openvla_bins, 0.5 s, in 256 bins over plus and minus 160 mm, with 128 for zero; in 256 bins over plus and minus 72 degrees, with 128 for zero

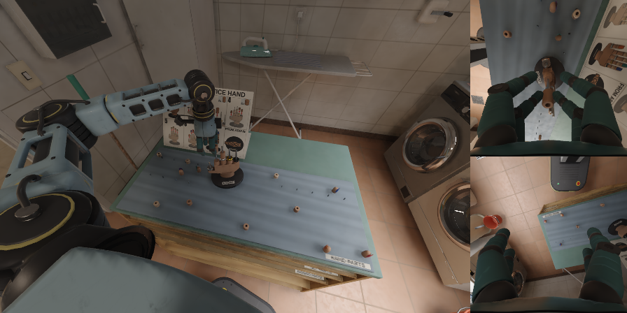R 346 75 167, 0 66 75, -88 -36 31, 112, tips 19 -66 131, 19 66 131, -19 66 131, -19 -66 131. L -90 -32 604, 0 65 76, 4 -76 65, 32, tips 19 24 131, 19 -24 131, -19 -16 133, -19 14 133. Base. Head 29 49. Camera 631, 0 -66 -75

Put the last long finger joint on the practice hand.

128 128 128 128 128 128 255 128 128 128 128 128 128 128 128 128 128 128 128 128 149 152 128 128 128 75 128 128 128 128 128 128 128 128 128 128 128 128 128 128 128 128 128
